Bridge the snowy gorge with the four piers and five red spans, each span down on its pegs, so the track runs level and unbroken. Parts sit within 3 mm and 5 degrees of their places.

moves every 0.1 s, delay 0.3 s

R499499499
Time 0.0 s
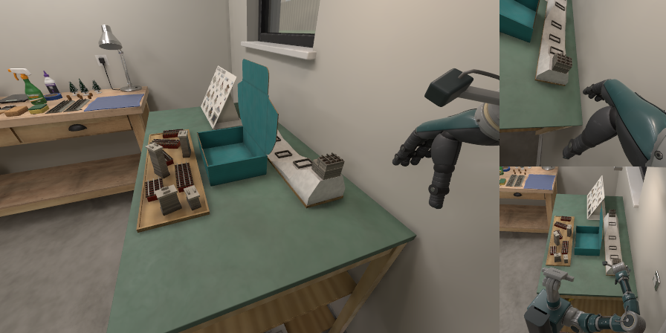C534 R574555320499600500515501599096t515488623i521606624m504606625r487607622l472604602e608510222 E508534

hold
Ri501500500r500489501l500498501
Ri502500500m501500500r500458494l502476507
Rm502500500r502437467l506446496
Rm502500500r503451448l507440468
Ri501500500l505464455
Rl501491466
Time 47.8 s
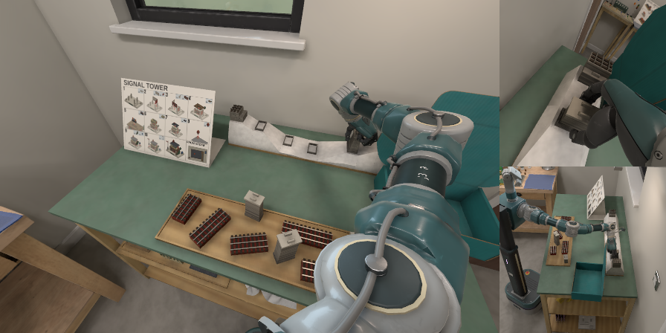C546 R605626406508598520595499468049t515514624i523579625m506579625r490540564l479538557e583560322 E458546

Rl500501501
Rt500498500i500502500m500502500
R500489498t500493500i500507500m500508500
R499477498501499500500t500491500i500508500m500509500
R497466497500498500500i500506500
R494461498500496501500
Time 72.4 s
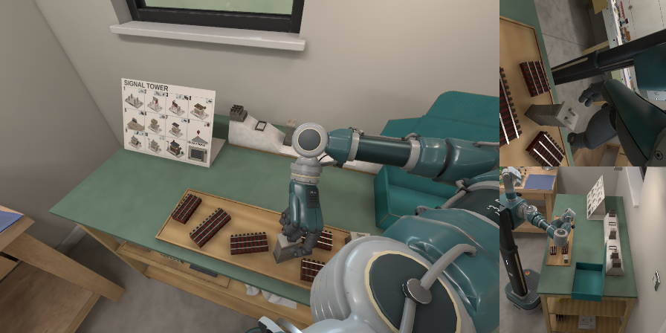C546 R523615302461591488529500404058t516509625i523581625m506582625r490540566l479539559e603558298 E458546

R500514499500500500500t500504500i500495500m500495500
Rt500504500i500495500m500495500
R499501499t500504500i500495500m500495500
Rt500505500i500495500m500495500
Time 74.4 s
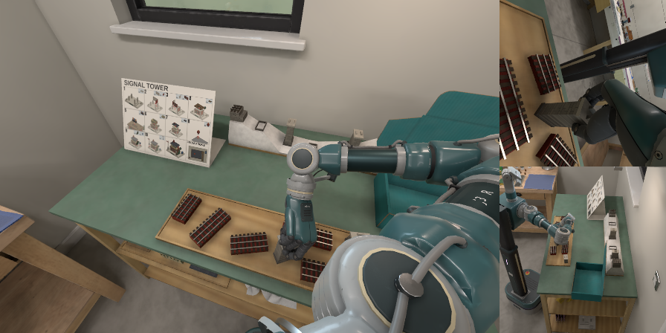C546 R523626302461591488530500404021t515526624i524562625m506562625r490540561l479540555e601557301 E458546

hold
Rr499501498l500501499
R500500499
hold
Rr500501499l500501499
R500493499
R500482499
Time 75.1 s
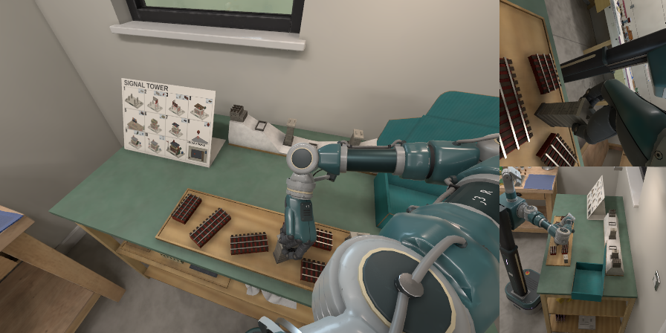C546 R523626302461591488530500404021t515526624i523562625m506562625r490541557l479541552e601557301 E458546

R501474502500503500500
R503470508500508500500e507504485
R506473515500513500500e509504482
R508478520500516500500e509503482
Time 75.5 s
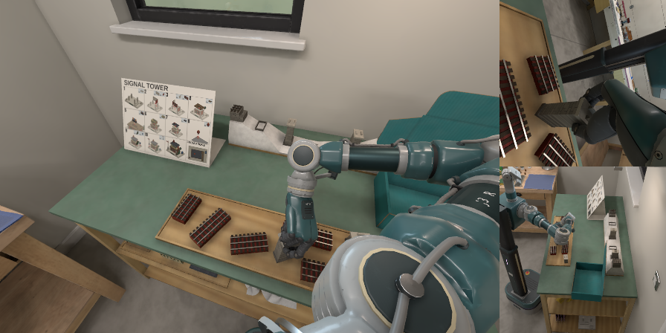C546 R523623302461591488530500404021t515526624i523562625m506562625r490542556l478542551e602557300 E458546

R510484523500518500500e506503484
R511489526500518500500e506502486
R512493528500518500500e504502489
R513496529500519500500
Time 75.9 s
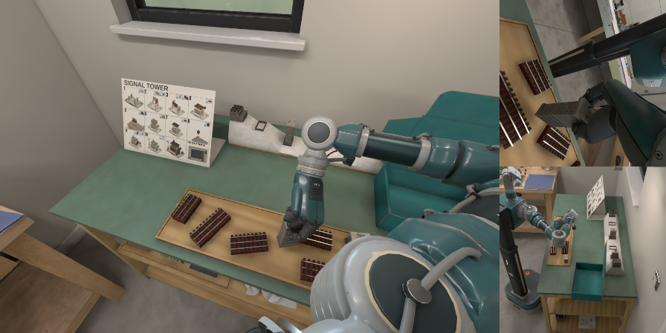C546 R525611309460591495513500401021t515526624i523562625m506562625r490542556l478542551e605558293 E458546

R514497530500519500500
R515499530500518500500
R514499531500518500500
R514499532500518500500
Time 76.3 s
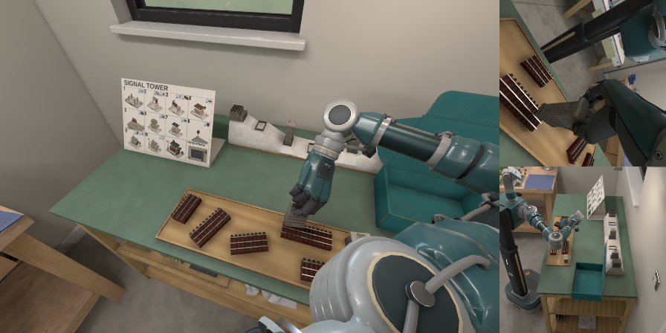C546 R531608322460591505485499401021t515526624i523562625m506562625r490542556l478542551e607559288 E458546

R514500532500518500500
R513500532501518500500
R513500532501518499500e499504502
R512500532500518500500
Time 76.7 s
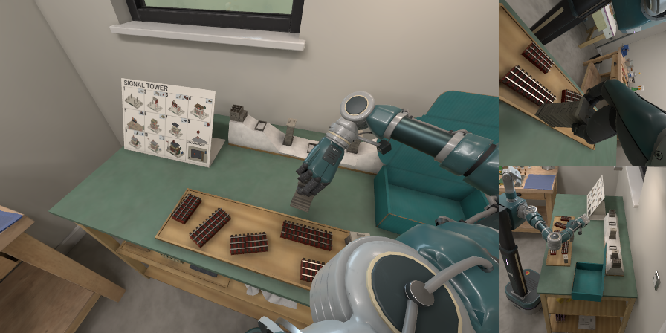C546 R538608336462591515458498409021t515526624i523562625m506562625r490542556l478542551e608558286 E458546

R512500533500518500500
R512501534500518500500
R512501534501519500500
R512501534501519500500
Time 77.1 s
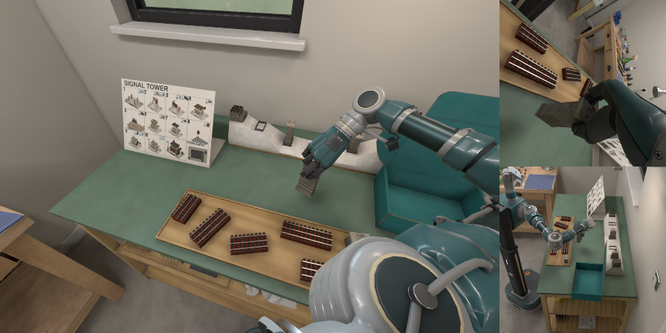C546 R544609351468591525435498424021t515526624i523562625m506562625r490542556l478542551e607560288 E458546

R512500534500518500500
R512500534500518500500
R512501535500518500500
R512501535501518500500
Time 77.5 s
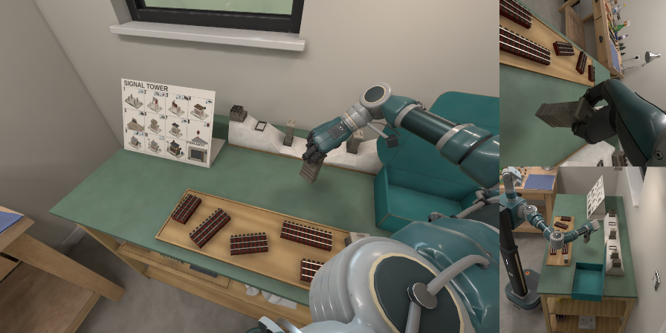C546 R550610367476591533417498445021t515526624i523562625m506562625r490542556l478542551e606559291 E458546

R511501535501518500500
R512501535500519500500
R512501535500519500500
R511502536501518499500
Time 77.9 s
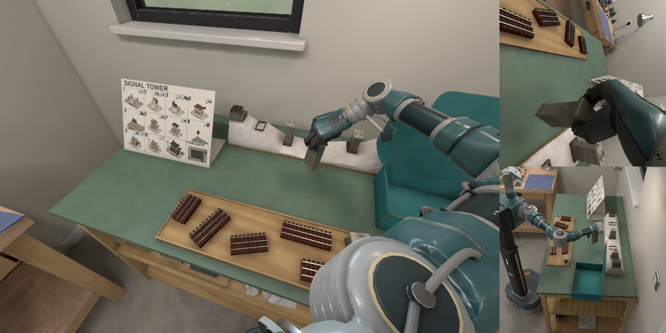C546 R556611383486592538405498469021t515526624i523562625m506562625r490542556l478542551e603558296 E458546

R511503536501518499500
R512504536500518500500
R512506534500518500500
R510507533501517500500
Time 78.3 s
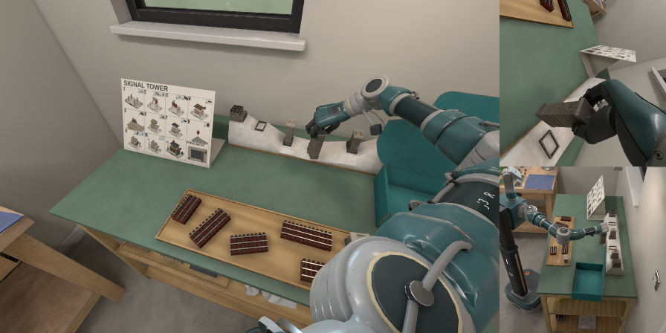C546 R562612399497592540400498497021t515526624i523562625m506562625r490542556l478542551e599557304 E458546

R508509526501513500500
R506511517501508499500
R503508508501504499500
R501503501
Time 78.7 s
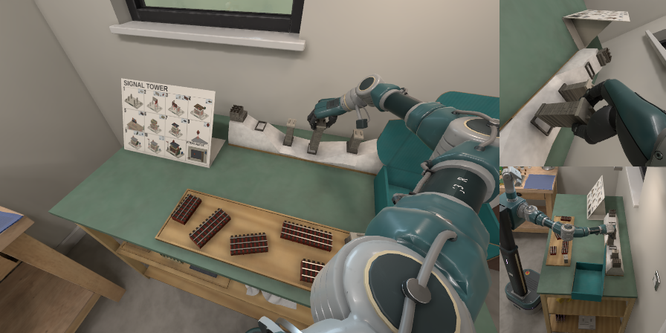C546 R567615415507592539403498523021t515526624i523562625m506562625r490542556l478542551e592557312 E458546

hold
hold
hold
hold
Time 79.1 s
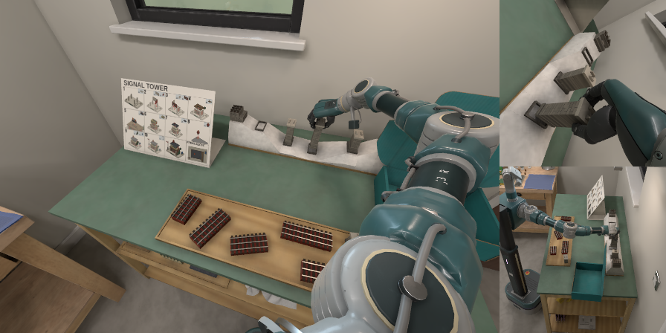C546 R570619420511591539405498531021t515526625i523562625m506562625r490542556l478542551e589557316 E458546

hold
R499497496
Rt501521494m500490496r500501500
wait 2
R499499498
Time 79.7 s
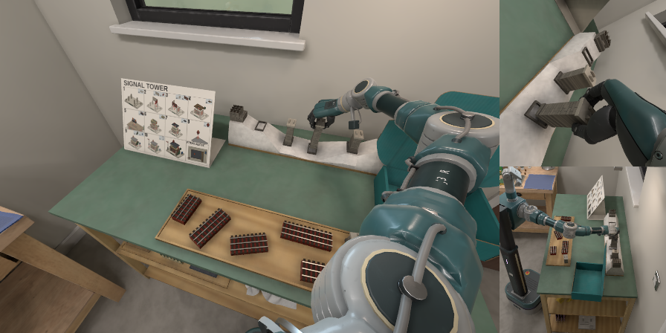C546 R569619420511591539405498530021t515526625i523562625m506562625r490542556l478542551e589557316 E458546

R499501498499500501500
R499503498498500501500
R499504498498500501500
R499504498498500500500
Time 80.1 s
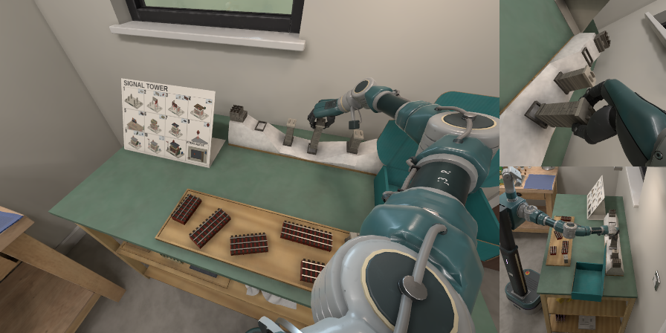C546 R569619420511591539405498530021t515526624i524562625m506562625r490543556l478542551e589557316 E458546

R499504498
R499504497
R500503497
R500503497
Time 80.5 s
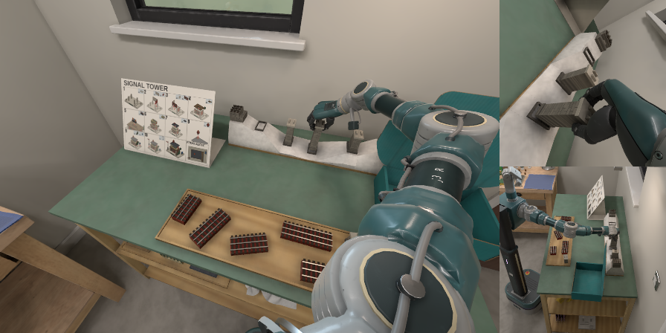C546 R569621420510592537405498531021t515526624i524562625m506562625r490543556l478542551e587557318 E458546

R499504498
R499504498
R500503498
hold
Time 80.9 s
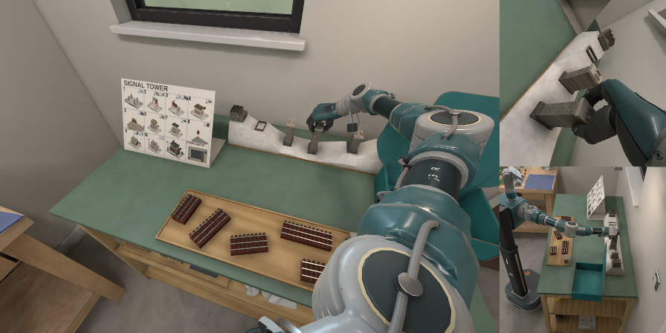C546 R569624420510593536405499530021t515526624i524562625m506562625r490543556l478542551e587557318 E458546

hold
hold
Rt501517496i499490497m500492497
Rt500506499i500496499m500497499
